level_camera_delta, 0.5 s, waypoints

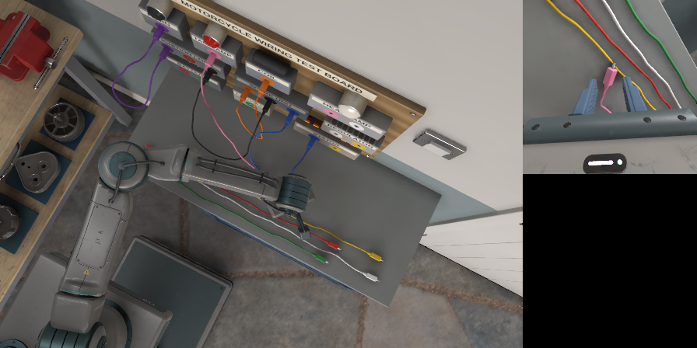R 74 1299 126, 2 100 0, -91 1 -43, 36. Base. Camera 1335, 0 99 16, 100 0 0

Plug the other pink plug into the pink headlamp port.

R499517499500501500500
